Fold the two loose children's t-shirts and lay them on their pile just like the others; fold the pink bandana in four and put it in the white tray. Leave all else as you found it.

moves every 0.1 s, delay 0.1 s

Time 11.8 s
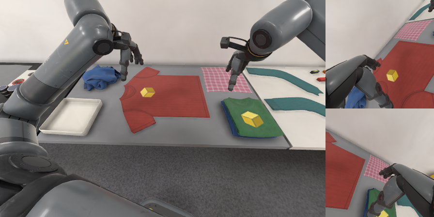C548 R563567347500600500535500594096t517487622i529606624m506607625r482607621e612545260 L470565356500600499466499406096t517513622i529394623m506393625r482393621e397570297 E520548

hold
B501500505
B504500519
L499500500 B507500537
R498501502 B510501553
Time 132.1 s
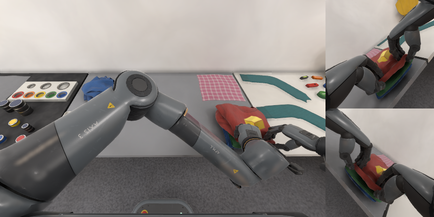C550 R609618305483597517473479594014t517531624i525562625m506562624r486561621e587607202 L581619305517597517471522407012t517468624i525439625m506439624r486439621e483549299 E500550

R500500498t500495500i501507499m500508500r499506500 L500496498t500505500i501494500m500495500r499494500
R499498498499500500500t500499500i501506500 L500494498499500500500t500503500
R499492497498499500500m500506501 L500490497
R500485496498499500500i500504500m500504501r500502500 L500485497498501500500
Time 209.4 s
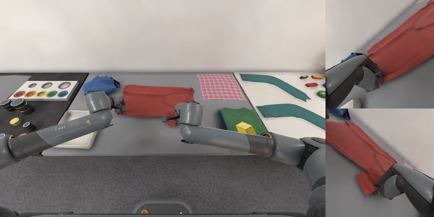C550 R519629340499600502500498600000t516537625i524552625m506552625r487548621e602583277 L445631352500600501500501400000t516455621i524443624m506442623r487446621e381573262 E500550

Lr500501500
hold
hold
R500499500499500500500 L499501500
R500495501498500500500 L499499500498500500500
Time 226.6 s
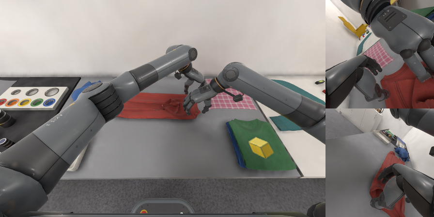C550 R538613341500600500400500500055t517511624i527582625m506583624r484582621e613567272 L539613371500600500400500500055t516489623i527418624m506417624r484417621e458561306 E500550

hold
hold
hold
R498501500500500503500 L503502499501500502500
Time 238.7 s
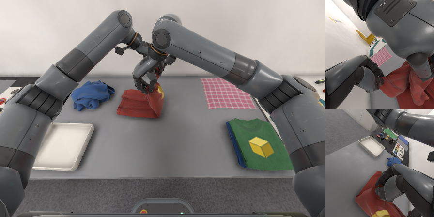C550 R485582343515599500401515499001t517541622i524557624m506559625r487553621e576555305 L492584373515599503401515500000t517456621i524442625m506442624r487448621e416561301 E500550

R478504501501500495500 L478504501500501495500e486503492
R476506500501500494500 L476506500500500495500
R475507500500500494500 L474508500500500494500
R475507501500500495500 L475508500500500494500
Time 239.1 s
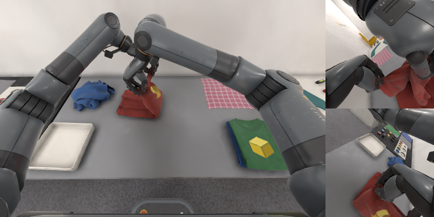C550 R476584343522597500403522500001t517541622i524557624m506559625r487553621e566553307 L483585373521598503402521500000t517456621i524442625m506442624r487448621e411563298 E500550

R477508501501500495500 L477509501500500494500
R478510501501500495500 L478510501500500495500
R479512501501500494500 L479512501500500495500
R479514500500500494500 L479514501500500494500
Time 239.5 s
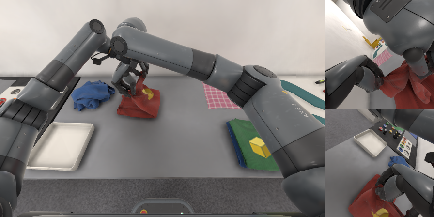C550 R466588344530595500405530500001t517541622i524557624m506559625r487553621e553551309 L473589374530595503405530500000t516456621i524442625m506442624r487448621e406567294 E500550

R480516500500500495500 L480518501499500494500
R481518501501500495500 L480519501499500495500
R482520501501500495500 L483520502500500495500
R483520501501500495500 L483521502500500495500
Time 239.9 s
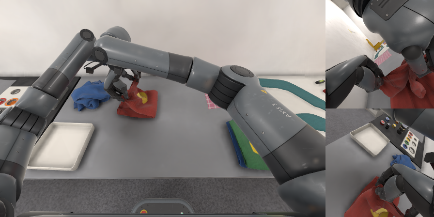C550 R458595344538592500408538500000t517541622i524557624m506559625r487553621e540550308 L465596374538592503408538500000t516456621i524442625m506442624r487448621e404571291 E500550

R485520501501500494500 L485521501500500495500
R487521501500500494500e471499490 L486521501500500495500
R489519501500499496500e475496491 L489519501500500495500
R491515501501499497500e480494492 L492516501500500496500
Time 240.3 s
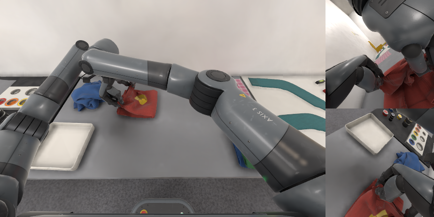C550 R451604345547589499411547500000t517541622i524557624m506559625r487553621e527551304 L458606375546589503411546500000t516456621i524442625m506442624r487448621e405575290 E500550

R494511500501500497500e485495492 L494512500500500498500
R496508500e489499494 L496509500500500498500
R498504500e495499498
hold
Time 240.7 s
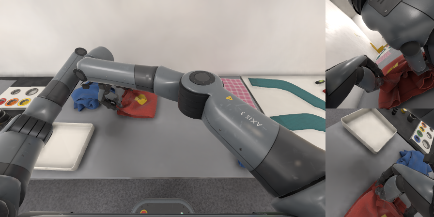C550 R448610345550587500413550500000t517541622i524557624m506559625r487553621e520549301 L455611375550587503413550500000t516456621i524442625m506442624r487448621e407577290 E500550

hold
L500500500
hold
hold
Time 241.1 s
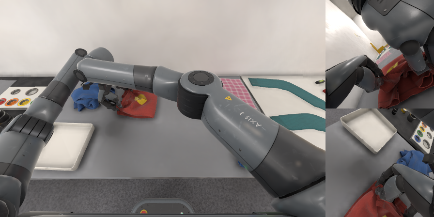C550 R448610345550587500413550500000t517541622i524557624m506559625r487553621e519549301 L455612375550586503414550500000t516456621i524442625m506442624r487448621e407577290 E500550

hold
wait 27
R500503500500500502500 L500503500500500503500
R500506500500500506500t504527487i499483493m500489496e513501507 L499506500501500506500t504479490i499518493m500509496r500499500
R501507501500500508500t503520492i499487495m500492497r500501500e519502509 L499506500501500508500t502494498i499509497m500504499r500496500
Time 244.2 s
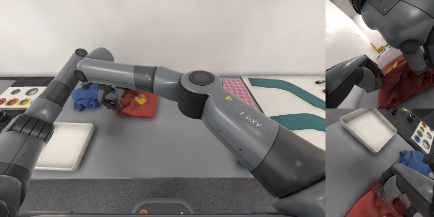C550 R448611345549587500413549500000t517541622i524557624m506559625r487553621e520550301 L455612375549587503413549500000t516456621i524442625m506442624r487448621e407577290 E500550

R501506500500500509500t501505499i500497499m500498499r500505500 L500505500500500509500t501507502i500500499m500499500r499493500
R501504499500500508500t500492501i500505500m500503499r499508499 L501503500500500509500t500513503i500496500m500495500r499492499
R501501500500500507500t500493501i500503500m500501499r499506500 L501501500500500507500t500511503i500498500m500498500r500495500
R502501500499500506500t500487501i501508500m500507500r499509500 L502501499500500506500t500514501i501493500m500493500r499493500
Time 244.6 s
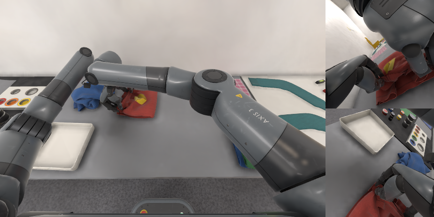C550 R448613345538592501408538500003t517539622i524558624m506559625r487557621e529551304 L454614375537593504407537500004t517461623i525441624m506441625r486442621e406575290 E500550

R503501500499500506500t500492501i500504500m500503500r500503500 L502500499500500505500t500503500i500498500m500499500r500497500
R502500500500500506500t500491500i501507500m500507500r499507500 L502500499500500505500t500506500i501494500m500494500r499493500
R503500500500501506500t500498500i500502500m500502500r500503500 L503500499500500506500t500500499i500498500m500499500r500498500e497494501
R503500500500500506500t500495500i501506500m500506500r499507500 L503500499500500506500t500506500i501493500m500493500r499493500
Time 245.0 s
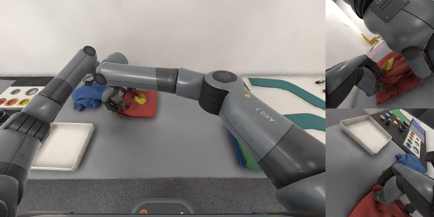C550 R448613345529596500404529500021t517527624i525565624m506564624r486564621e535553306 L455615375529596504404529500018t517471624i525436625m506436625r486436621e405575290 E500550

R503501500500500505500t500499500i500503500m500503500r500503500 L502499500500500506500t500501500i500499500m500499500r500499500
R502501500500500505500t500494500i501507500m500507500r499507500 L502500500500500505500t500506500i501494500m500494500r499494500
R502500501500500506500t500498500i500502500m500502500r500502500 L502500499500500505500t500502500i500498500m500498500r500498500
R503500500500500506500t500493500i501506500m500507500r499507500 L502500499500500506500t500507500i501493500m500493500r499493500
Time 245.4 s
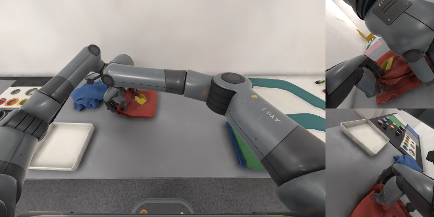C550 R449614346521598500402521500030t517524623i526570624m506570624r485570621e541555307 L455615375521598503402521500027t517475624i525432625m506432625r485431621e405573291 E500550

R503499501500500506500t500497500i500502500m500502500r500502500 L502500499500500506500t500501500i500499500m500499500r500499500
R502500500500500505500t500493500i501506500m500506500r499506500 L502500499500500505500t500506500i501494500m500494500r499494500
R500501500500500505500t500498500i500502500m500502500r500502500 L500500500500500505500t500502500i500499500m500499500r500499500
R495501500499500504500t500498500 L495500499500500504500t500504500i500497500m500496500r500496500
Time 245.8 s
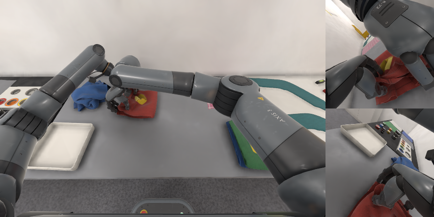C550 R450614346513599500401513500040t517519623i526575624m506575624r485575621e546557308 L456615375513599503401513500036t517479624i526427625m506427625r485427621e404571291 E500550

R491500501499500503500t500502500i500498500m500498500r500498500 L490500498500500504500t501500500i500501500m500501500r500501500
R485500501500500503500t500507500i500497500r501494500 L483500498500500503500t500499500m500501500
R481500501501500503500t501515498i500493499m500497499 L479500499500500503500t500497500i500503500m500503500r500503500
R480500502500500503500t500501500i500499500m500498500r500498500 L477500499500500503500t500494499i500503499m500501499r501506500
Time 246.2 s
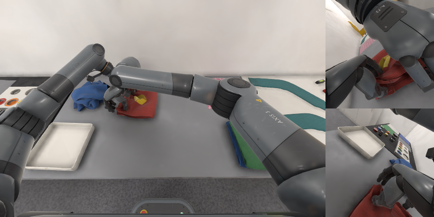C550 R446614346507600500400507500040t517519624i526575624m506576624r485575621e545559307 L451615374507600503400507500040t517482624i526425625m506425625r485425621e403570291 E500550

R480500502500500503500t500504499i500497500m500498500r500497500e482498497 L476500499500500503500t500498500i500502500m500502500r500502500
R483500501500500503500t501510497i499493499m500495499r500496500 L479500499500500503500t500494499i500503499r500505500
R486500500500500503500t500499500i500497500m500496500r500498500 L483500499500500503500t501487497i499507499m500504499
R491499500501500503500t500502500i500498500m500498500r500497500 L489499499t500501500i500499500m500501500r500501500
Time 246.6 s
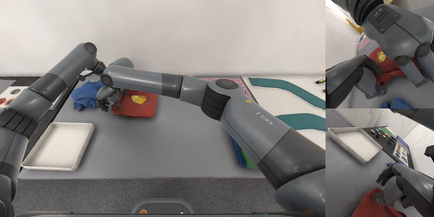C550 R438614347503600500400503500028t517527622i526570624m506573624r485570621e537559306 L442615374502600504400502500033t517478623i526428624m506427625r485429621e401569289 E500550

R497497500501500502500t499493502i500502501m500500501r500501500 L495497499500500502500t501493499i500504500m500503500r500503500
R500492497t500502500i500499500r500497500 L499492500t499506502i500498501m500501501r500498500
R501487495t500496501i500501500r500502500 L500486500t500497500i500503500m500501500r500503500
R501482494i500501500 L500481500t499505501i500498500r500498500
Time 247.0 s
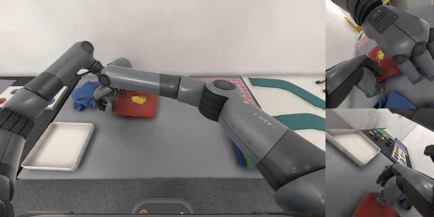C550 R435612346500600500400500500027t517526623i526569624m506571624r485569621e536559305 L438614373500600504400500500024t518471623i525432624m506430624r486432621e399568289 E500550

R501480494 L500480499i500499500r500498500e497490501
R501482494 L500482500e497490500
R501486495 L500486500
R501493497
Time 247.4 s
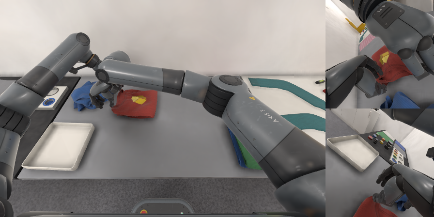C550 R435605344500600500400500500030t517524623i526570624m506571625r485570621e539556307 L438606374500600504400500500028t517475623i526430624m506430624r485430621e398564289 E500550

L500498500
hold
hold
R504499500t500498500i500502500m500501500r500501500 L497497500t500501500i500499500m500499500r500499500
R508498500t500497500i500503500m500503500r500503500 L495495500t500503500i500497500m500497500r500498500
